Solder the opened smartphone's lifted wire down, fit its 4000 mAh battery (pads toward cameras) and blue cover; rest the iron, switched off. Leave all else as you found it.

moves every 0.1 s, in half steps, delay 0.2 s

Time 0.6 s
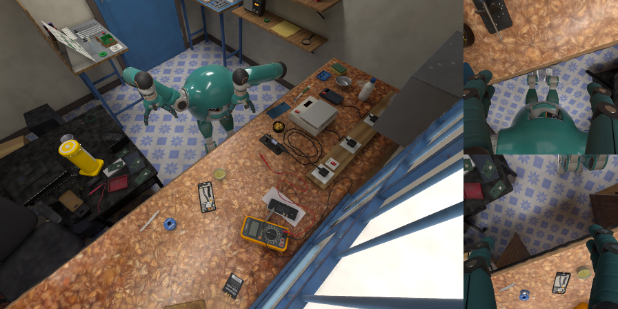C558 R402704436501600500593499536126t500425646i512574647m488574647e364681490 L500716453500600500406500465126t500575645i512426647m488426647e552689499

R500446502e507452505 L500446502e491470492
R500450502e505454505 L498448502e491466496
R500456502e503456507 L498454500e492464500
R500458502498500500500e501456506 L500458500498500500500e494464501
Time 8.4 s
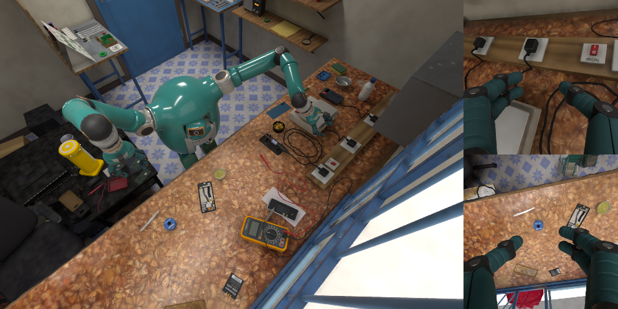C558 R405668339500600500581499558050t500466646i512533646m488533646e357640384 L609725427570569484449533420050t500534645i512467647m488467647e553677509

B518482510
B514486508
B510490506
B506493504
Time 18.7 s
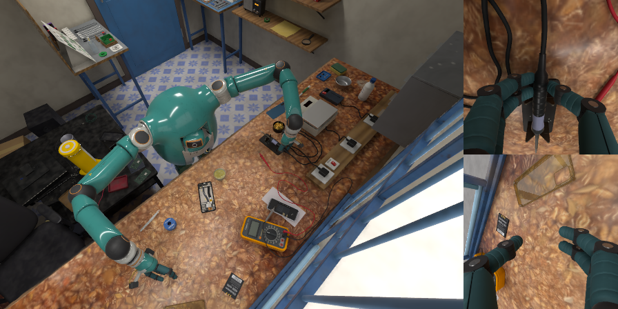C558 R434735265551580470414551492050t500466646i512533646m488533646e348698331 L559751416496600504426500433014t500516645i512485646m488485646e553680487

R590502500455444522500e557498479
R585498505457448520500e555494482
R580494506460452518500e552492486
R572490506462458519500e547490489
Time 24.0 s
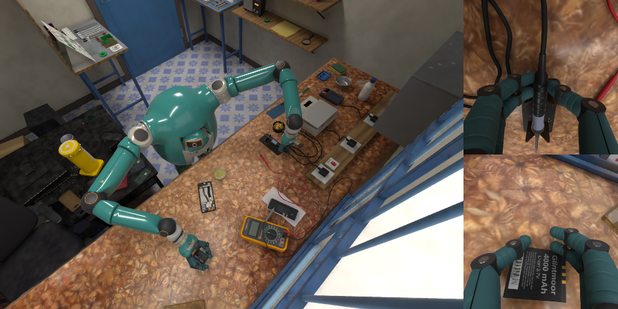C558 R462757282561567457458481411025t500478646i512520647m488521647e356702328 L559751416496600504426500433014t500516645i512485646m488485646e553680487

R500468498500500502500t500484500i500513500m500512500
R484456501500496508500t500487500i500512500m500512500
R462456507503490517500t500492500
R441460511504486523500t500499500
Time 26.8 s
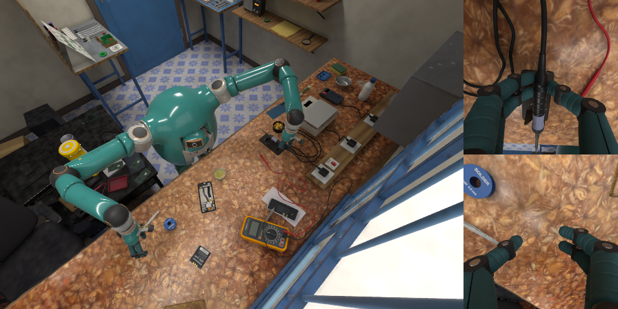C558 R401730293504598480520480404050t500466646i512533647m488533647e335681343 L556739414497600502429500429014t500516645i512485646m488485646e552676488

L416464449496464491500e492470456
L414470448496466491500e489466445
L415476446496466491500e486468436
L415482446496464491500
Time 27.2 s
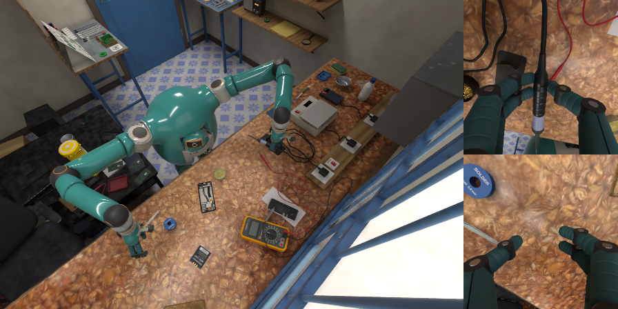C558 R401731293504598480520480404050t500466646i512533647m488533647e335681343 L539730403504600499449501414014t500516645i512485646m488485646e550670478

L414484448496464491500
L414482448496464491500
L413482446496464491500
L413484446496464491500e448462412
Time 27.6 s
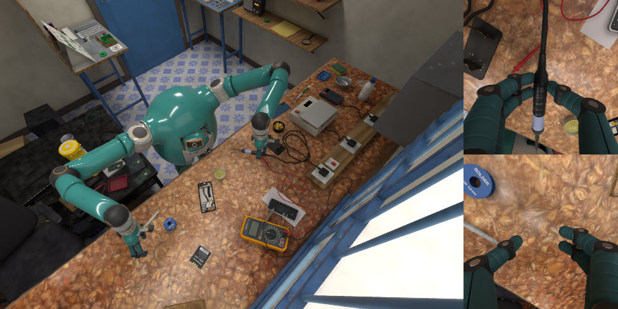C558 R401731293504598480520480404050t500466646i512533647m488533647e335681343 L520726392511599498474501403014t500516645i512485646m488485646e545663461

L415484446498464489500
L415482446500464490500
L415480446500466490500
L415484446500466490500
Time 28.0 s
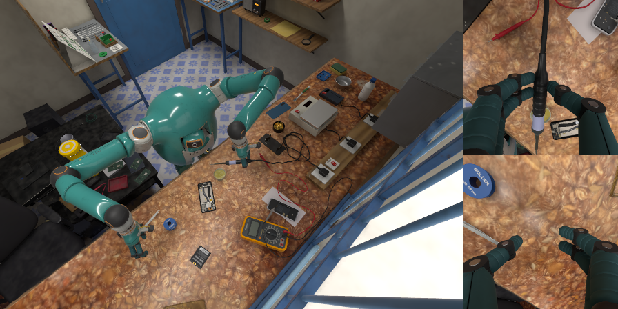C558 R401730293504598480520480404050t500466646i512533647m488533647e335681343 L501722380520598501502501400014t500516645i512485646m488485646e532656441

L413484446502464490500
L413484446502464490500
L415490446500464490500
L418500449500466490500
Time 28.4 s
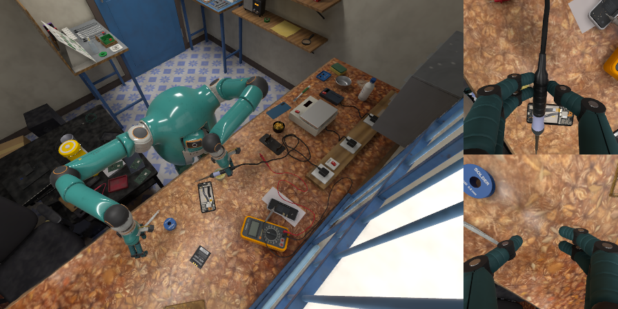C558 R401731293504598480520480404050t500466646i512533647m488533647e335681343 L482718368526596509529501404014t500516645i512485646m488485646e512654422

L424520452502470490500
L429540455504472493500
L442548462503476495500
L457544471501482496500
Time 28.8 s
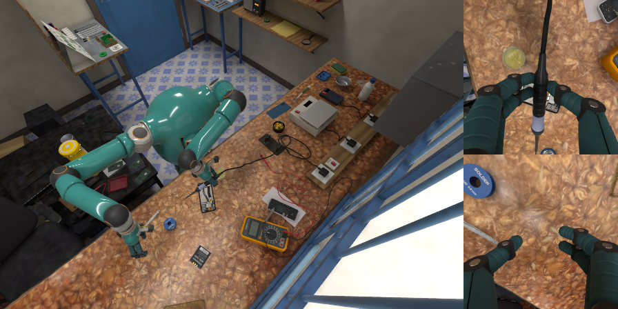C558 R401731293504598480520480404050t500466646i512533647m488533647e335681343 L465723357529594518552500414014t500516645i512485646m488485646e490660409

L469534480500488498500
L478524487500492498500
L489512494500496498500
L496504497
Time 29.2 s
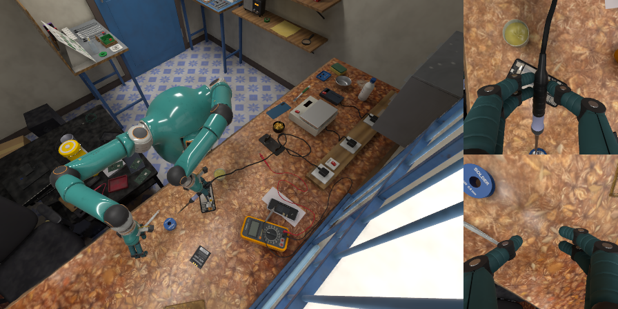C558 R401730293504598480520480404050t500466646i512533647m488533647e335681343 L457731353529593522560500420014t500516645i512485646m488485646e479668403

hold
hold
L492512490
L485524483
L485526483
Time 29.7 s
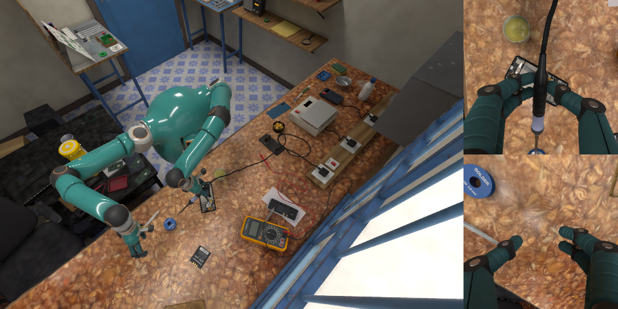C558 R401730293504598480520480404050t500466646i512533647m488533647e335681343 L457731352530593522561500421014t500516645i512485646m488485646e478670402

L487520485
L490512490
L491504492
L495500495
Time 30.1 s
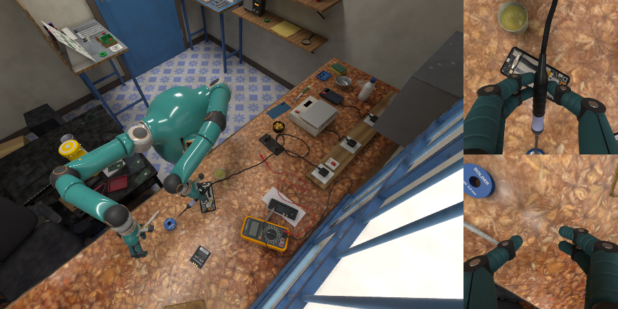C558 R401731293504598480520480404050t500466646i512533647m488533647e335681343 L454737348530593523561500421014t500516645i512485646m488485646e473676400

L496500497
hold
hold
L498500500502498500500
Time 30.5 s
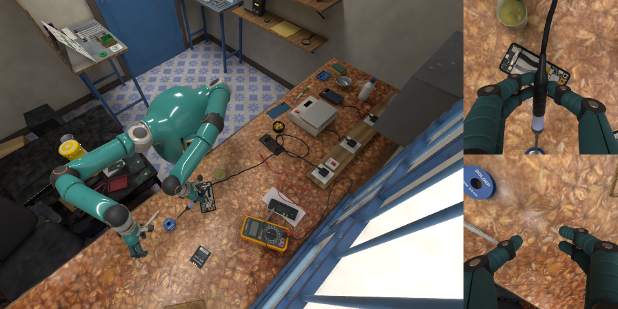C558 R401731293504598480520480404050t500466646i512533647m488533647e335681343 L453737348530593522561500421014t500516645i512485646m488485646e471676400

hold
hold
L500498500
hold
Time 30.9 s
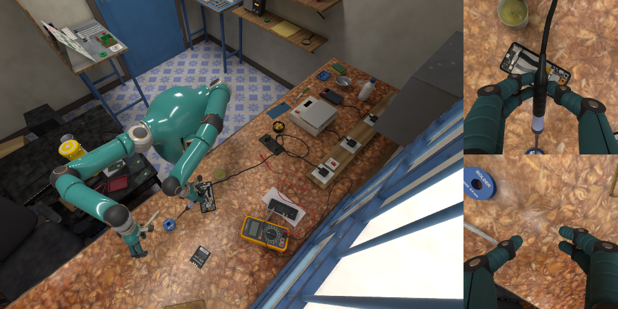C558 R401731293504598480520480404050t500466646i512533647m488533647e335681343 L452737348529593523561501421014t500516645i512485646m488485646e471677400

hold
hold
hold
hold
hold
hold
hold
hold
hold
hold
hold
hold
hold
hold
hold
hold
hold
hold
hold
hold
hold
hold
Lm500521490
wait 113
Lm500520492
hold
hold
hold
hold
hold
hold
hold
hold
hold
hold
hold
hold
hold
hold
hold
hold
hold
hold
hold
hold
hold
hold
hold
hold
hold
hold
hold
hold
hold
hold
hold
hold
hold
hold
hold
hold
hold
hold
hold
hold
hold
hold
hold
hold
hold
hold
hold
hold
hold
hold
hold
hold
hold
hold
hold
hold
hold
hold
hold
hold
hold
hold
hold
hold
hold
hold
hold
hold
hold
hold
hold
hold
hold
hold
hold
hold
hold
hold
hold
hold
hold
hold
hold
hold
hold
hold
hold
hold
hold
hold
hold
hold
hold
hold
hold
hold
hold
hold
hold
hold
hold
hold
hold
hold
hold
Lt500476488i500521491m500521491
hold
hold
hold
hold
hold
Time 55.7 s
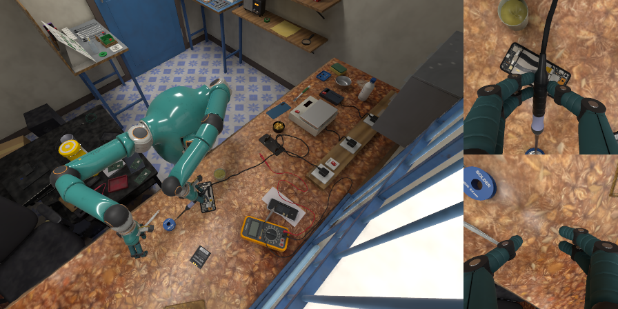C558 R401731293504598480520480404050t500466646i512533647m488533647e335681343 L452737348529593523561500421014t500516645i512485646m488485646e471677400

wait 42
L498498500
hold
hold
hold
hold
hold
hold
hold
hold
hold
hold
L498500498
hold
hold
hold
hold
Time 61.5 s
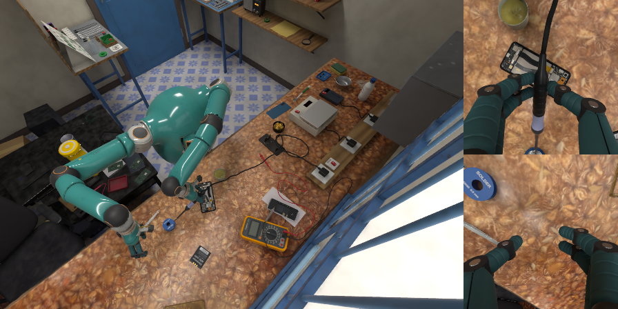C558 R401731293504598480520480404050t500466646i512533647m488533647e335681343 L452737347529593523561500421014t500516645i512485646m488485646e470678400

hold
hold
hold
hold
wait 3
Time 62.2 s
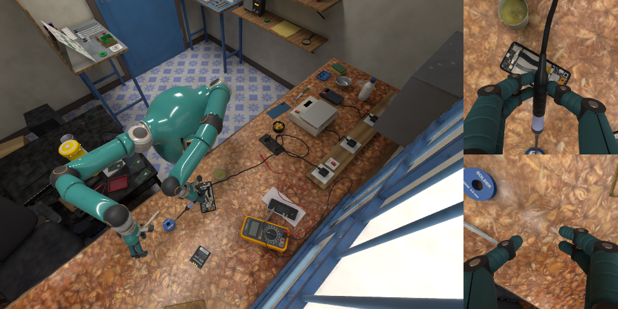C558 R401731293504598480520480404050t500466646i512533647m488533647e335681343 L452737347529593523561500421014t500516645i512485646m488485646e470678400

hold
L512492511
L526482522498502498500
L540460524498510498500e545442521
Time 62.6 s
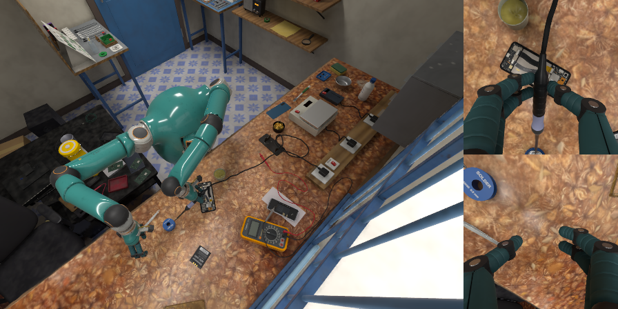C558 R401731293504598480520480404050t500466646i512533647m488533647e335681343 L453736348529593523561501421014t500516645i512485646m488485646e472676400

R503500505 L546444523502518498500e543440529
R514502521 L552442525502526498500e551446529
R530506543 L558454524503532496500e557454530
R547504562 L565468523503534496500e557458532
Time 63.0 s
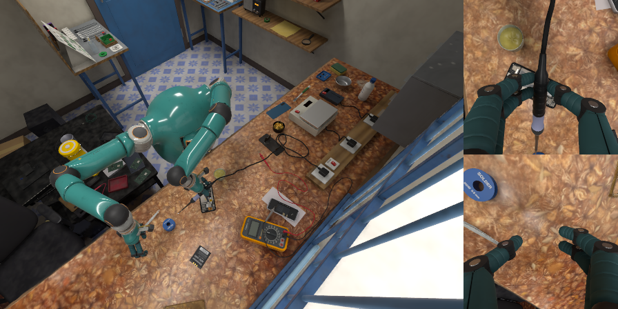C558 R402731295504598480520480404050t500466646i512533647m488533647e335681343 L463726354534592519550499413014t500516645i512485646m488485646e483664406

R554508576 L566486525503534496500
R557506581e525496485 L566492527503532496500
R561504583500500500500 L564494525501534496500
R560506585 L564496525501534496500
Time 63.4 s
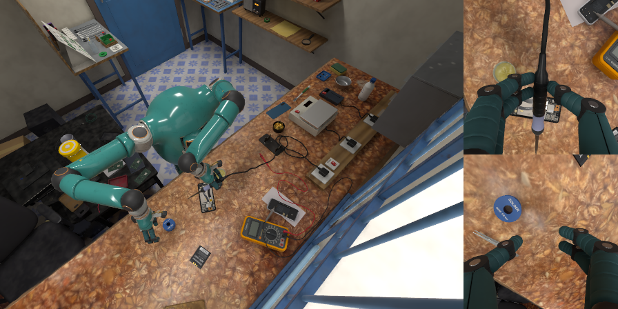C558 R413732311504598479520479404050t500466646i512533647m488533647e338680341 L478721359540591511526500403014t500516645i512485646m488485646e497656413

R560508585 L566494527501534496500
R561506583 L566494527501534496500
R561506583 L564494525501534496500
R559506583 L562498525501532496500
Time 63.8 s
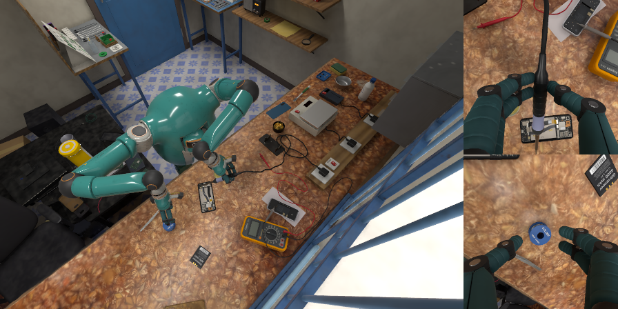C558 R427733330503598479520479404050t500466646i512533647m488533647e350681334 L493720364544590499499499400014t500516645i512485646m488485646e511652424

R554506578e581498473 L557502523501530496500
R546506566e575494482 L549512520501526496500
R538506554e565492489 L540520516501520496500
R529506540e551498492 L530522512500516498500
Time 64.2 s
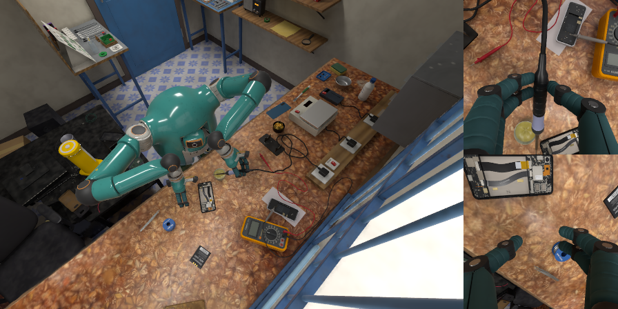C558 R438734347504598479520479404050t500466646i512533647m488533647e368681328 L505721369545588489476500403014t500516645i512485646m488485646e523651434

R519502526 L521516508500510498500
R509500514 L511506504
R503500505 L504504501500502500500
hold
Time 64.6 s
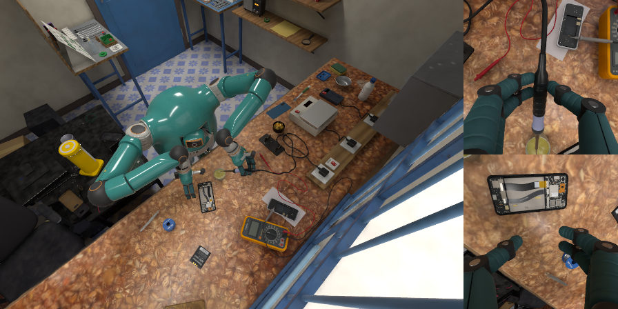C558 R443735354503598479520479404050t500466646i512533647m488533647e376680327 L510724371546588485469500405014t500516645i512485646m488485646e527653438

hold
hold
L492514498
L487530495
L489532496
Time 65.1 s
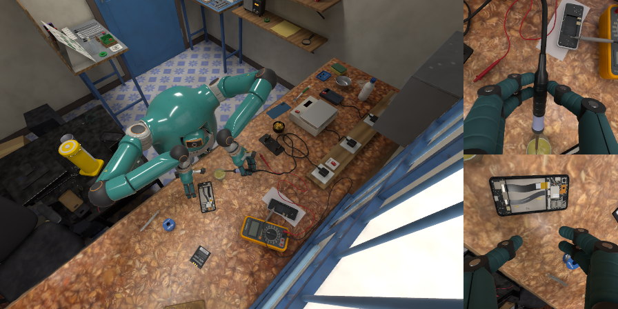C558 R443735354503598480520479404050t500466646i512533647m488533647e377680327 L510725371545588485468500405014t500516645i512485646m488485646e527653437

L490524498
L494516501
L496512501
hold
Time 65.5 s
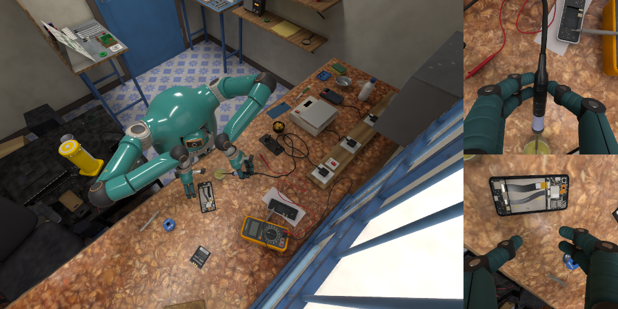C558 R443735354503598480520479404050t500466646i512533647m488533647e377680327 L508731370545588485468500405014t500516645i512485646m488485646e527656434

hold
hold
hold
hold
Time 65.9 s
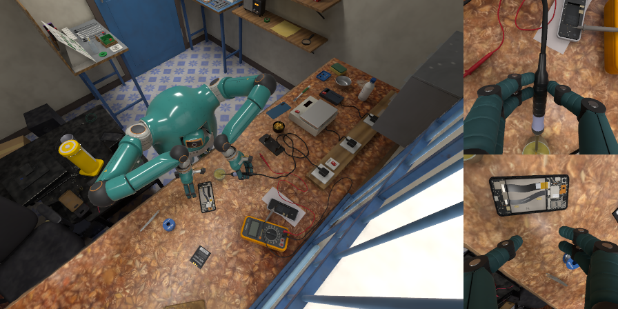C558 R443735354504598480520479404050t500466646i512533647m488533647e377680327 L507732370545588485468500405014t500516645i512485646m488485646e527656434

R513518509 L506482499
R525536519 L511464496500500502500
R534546525 L515456495495498507500
R536550525498498498500 L516462493491498513500
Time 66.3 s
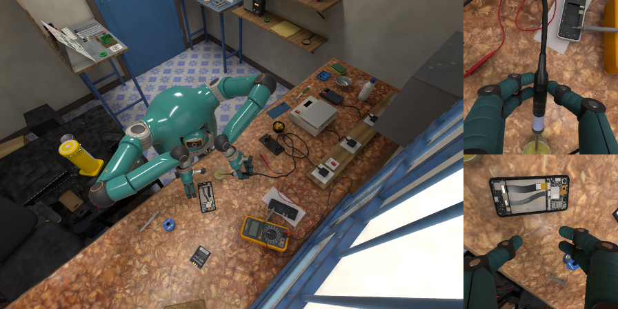C558 R445738355504598480520479404050t500466646i512533647m488533647e381682326 L508730370545588485468500405014t500516645i512485646m488485646e527655435

R528550522 L513488494486498520500
R517546516 L509518494481498525500
R509536506 L509532494478496526500e541522541
R504526501 L505532495478494526500e537524538
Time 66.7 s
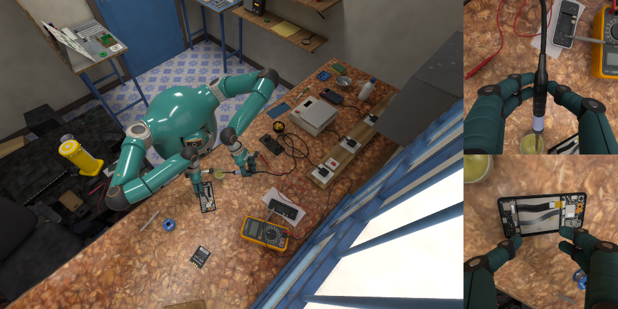C558 R451749360504598479520479404050t500466646i512533647m488533647e391689325 L511725369535591478470488405014t500516645i512485646m488485646e534657443

R500518500 L489538496482496521500
R500510500 L470544496485498513500
R498506500 L456540495493498507500
L452532497
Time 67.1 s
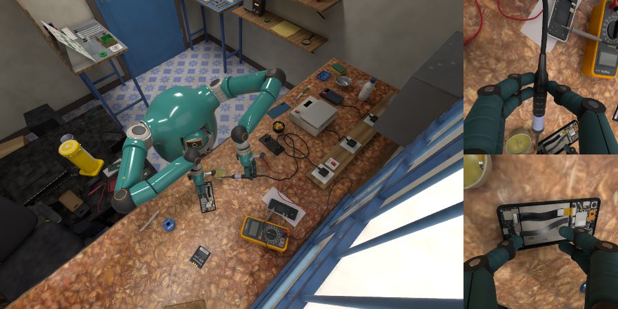C558 R452754361505598479520478404050t500466646i512533647m488533647e392692324 L510733367520591465477469408014t500516645i512485646m488485646e540662447

L458524498
Rt500499500 L470516498
L484508499
hold
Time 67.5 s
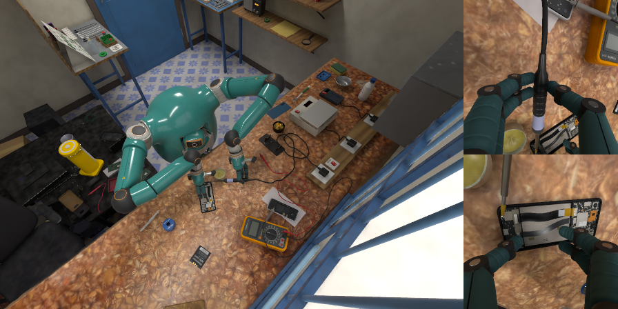C558 R452754361505598479520479404049t500466646i512533647m488533647e392692324 L500740366518591463478467408014t500516645i512485646m488485646e537664441

hold
hold
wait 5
Rt500498501 L488506498
L479510494
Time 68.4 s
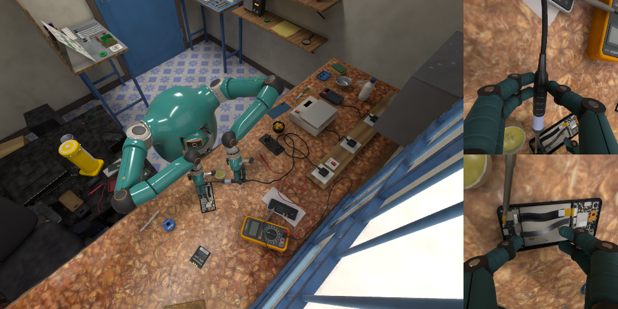C558 R452754361505598480520479404049t500466645i512533647m488533647e392692324 L499741366518591463478467408014t500516645i512485646m488485646e537664440

L477512493
L479510494
L485508495e488496487
R498502500t500498500 L491506496
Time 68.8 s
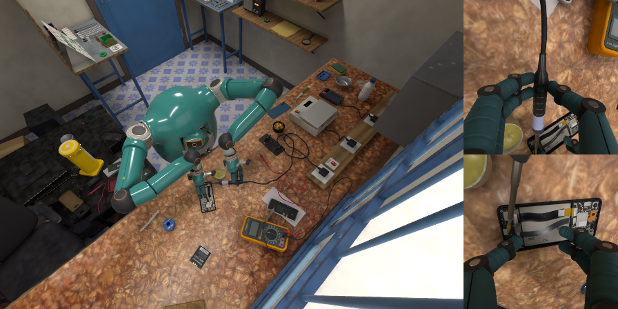C558 R452754361505598480520479404050t500466646i512533647m488533647e392692324 L494743365518591463478467408014t500516645i512485646m488485646e534665436

L495504497
L498506500
hold
R500502500 L500502500
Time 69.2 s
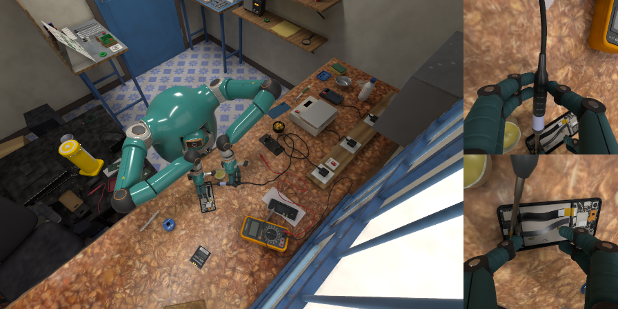C558 R452754361505598479520479404050t500466645i512533647m488533647e392692325 L493744365518591463478467408014t500516645i512485646m488485646e533664434

hold
hold
hold
hold
hold
hold
Rt500498501
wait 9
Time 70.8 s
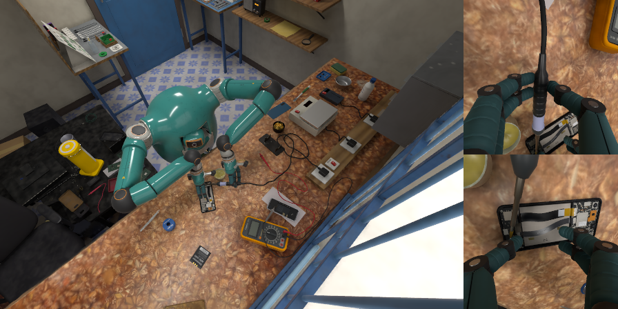C558 R452754361505598479521479404050t500466646i512533647m488533647e392692325 L493745365518591463478467408013t500516645i512485646m488485646e533664434

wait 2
Rt500498500
hold
L508492500
R500504500 L521478498
L534460503502500502500
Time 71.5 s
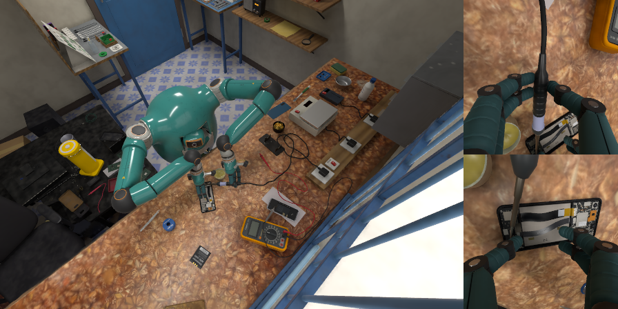C558 R452754361505598479520479404050t500466645i512533647m488533647e392692325 L494744365518591463478467408013t500516645i512485646m488485646e534664435

L548444514504498503500
L560438526507498504500
L568442538509498506500
L576462548511498508500
